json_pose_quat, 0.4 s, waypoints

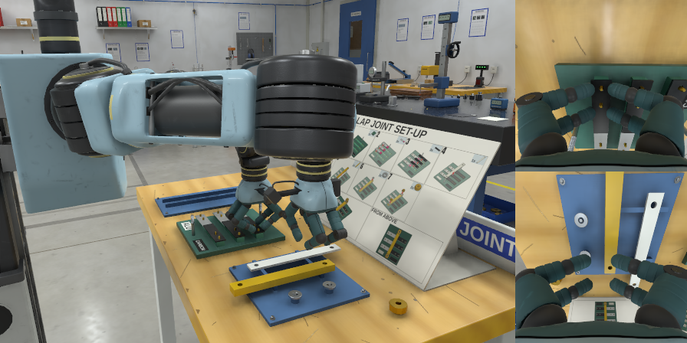R 406 -234 87, 0 0 -100, 9 100 0, 22, tips 19 -19 109, 19 19 109, -19 19 109, -19 -19 109. L 416 6 21, 0 0 -100, -100 9 0, 14, tips 19 15 109, 19 -15 108, -19 -15 108, -19 15 109. Base. Camera 6 -778 425, 45 85 -28, 88 -48 -2
{"right": {"position": [0.406, -0.234, 0.087], "rotation": [0.000, -0.044, -0.999, 0.000], "gripper": 0.022, "thumb": [0.019, -0.019, 0.109], "index": [0.019, 0.019, 0.109], "middle": [-0.019, 0.019, 0.109], "ring": [-0.019, -0.019, 0.109]}, "left": {"position": [0.416, 0.006, 0.021], "rotation": [0.002, -0.676, 0.737, 0.001], "gripper": 0.014, "thumb": [0.019, 0.015, 0.109], "index": [0.019, -0.015, 0.108], "middle": [-0.019, -0.015, 0.108], "ring": [-0.019, 0.015, 0.109]}, "base": [0.000, 0.000, 0.000]}

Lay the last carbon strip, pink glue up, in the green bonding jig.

{"right": {"position": [0.408, -0.218, 0.104], "rotation": [0.000, -0.044, -0.999, 0.001]}, "left": {"position": [0.415, 0.007, 0.028], "gripper": 0.015, "thumb": [0.019, 0.016, 0.109], "index": [0.019, -0.016, 0.108], "middle": [-0.019, -0.016, 0.108], "ring": [-0.019, 0.016, 0.109]}}
